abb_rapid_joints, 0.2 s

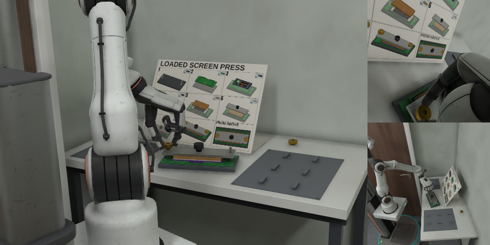R joints -50 4 120 -67 69 89, 472 271 67, 5 -3 -100, 86 -50 6, 11, tips 16 43 177, 25 87 178, 10 63 98, -14 59 88, -30 58 79. Torso joints 433. Base. Camera -497 -710 519, 70 66 -27, 68 -73 -3
MoveAbsJ [-50.1,4.3,120.4,-67.4,68.6,89.3], vmax, fine, tool0;
g_MoveTo 11.1;
Set_thumb [16.1,42.8,177.0];
Set_index [25.2,87.1,178.5];
Set_middle [9.6,63.4,98.4];
Set_ring [-13.9,59.3,88.5];
Set_little [-30.4,57.8,79.4];
Set_torso [432.9];
Set_base [0.0,0.0,0.0];

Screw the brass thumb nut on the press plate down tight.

MoveAbsJ [-50.1,4.3,120.3,-67.4,68.6,89.3], vmax, fine, tool0;
g_MoveTo 0.0;
Set_thumb [22.1,41.8,177.0];
Set_index [22.2,88.1,178.5];
Set_middle [9.6,63.3,98.4];
Set_ring [-13.9,59.3,88.7];
Set_little [-30.0,57.9,79.4];
